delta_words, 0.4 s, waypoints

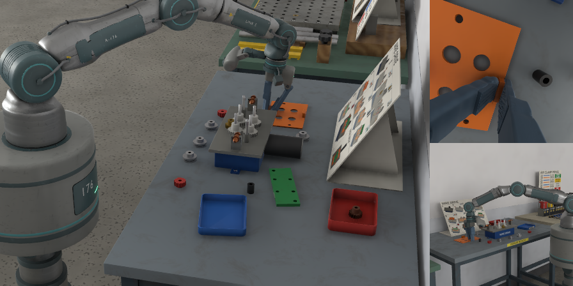R 182 928 2009, -9 100 1, -97 -9 21, 7. Base. Camera 941, 1 46 89, 100 -2 0

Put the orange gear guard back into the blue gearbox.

R left 11 up 103 near 19 tipaway 0 close 7 B500500500
